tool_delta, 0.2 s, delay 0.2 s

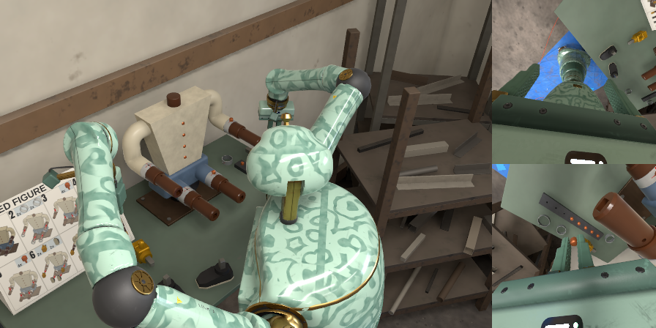R 115 1001 1460, -4 100 9, -100 -3 -7, 12. L -260 755 754, 0 100 0, 15 0 99, 110. Base. Camera 1268, 1 61 79, 100 -2 0

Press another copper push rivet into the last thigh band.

R521589445506500474498 L501500500500500500500 B500500500
